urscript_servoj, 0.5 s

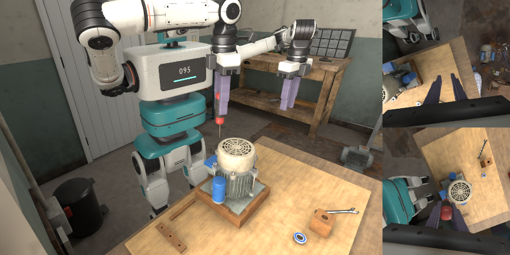R joints 129 15 -97 95 -52 91 9, 367 -14 330, 0 0 -100, 93 -37 0, 29. L joints 120 61 -100 110 110 -101 50, 400 289 270, 0 0 -100, 0 100 0, 30. Torso joints 389. Base. Camera 808 -420 597, -73 49 -49, 57 82 -2
servoj([2.2485, 0.2674, -1.6932, 1.6628, -0.9157, 1.5859, 0.1646]) # right
rq_move(198) # right
servoj([2.0987, 1.0590, -1.7385, 1.9239, 1.9149, -1.7596, 0.8712]) # left
rq_move(196) # left
set_torso([0.389])
set_base([0.000, 0.000, 0.0000])

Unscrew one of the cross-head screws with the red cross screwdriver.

servoj([2.1004, 0.2817, -1.5199, 1.6805, -1.0405, 1.7000, -0.8006]) # right
rq_move(254) # right
servoj([2.0982, 1.0582, -1.7387, 1.9228, 1.9148, -1.7593, 0.8709]) # left
